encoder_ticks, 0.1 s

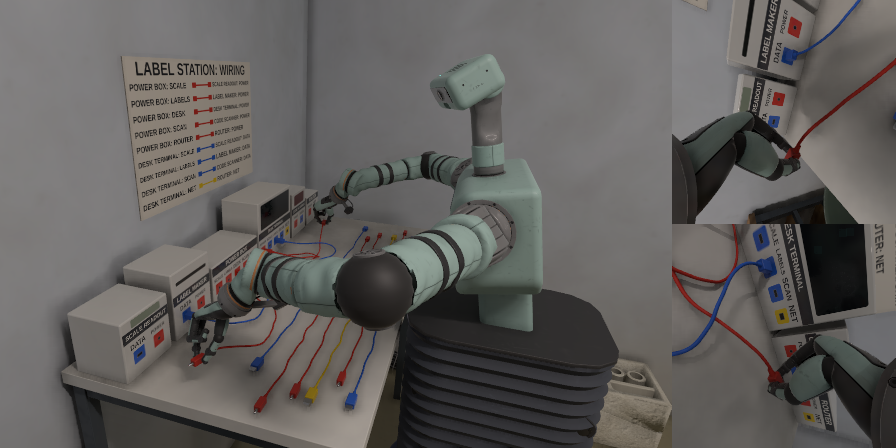R joints 57 79 -53 111 62 -79 61, 561 -370 73, 8 -43 -90, 98 17 0, 3, tips 13 28 104, 13 49 105, 6 38 53. L joints 61 92 -64 117 60 -65 59, 524 409 74, 9 43 -90, -98 21 0, 3, tips 13 -27 104, 14 -49 106, 5 -37 56. Torso joints 190. Base. Camera 106 972 574, 28 -90 -34, -95 -31 4
2697,2943,1448,3309,2754,1145,2740,3,13,28,104,13,49,105,6,38,53,2741,3096,1315,3375,2726,1312,2723,3,13,-27,104,14,-49,106,5,-37,56,190,0,0,2048

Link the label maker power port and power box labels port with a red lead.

2740,2930,1457,3338,2801,1147,2659,0,14,37,102,15,39,102,6,38,53,2775,3109,1331,3384,2786,1356,2597,0,14,-34,103,14,-42,103,5,-37,56,190,0,0,2048
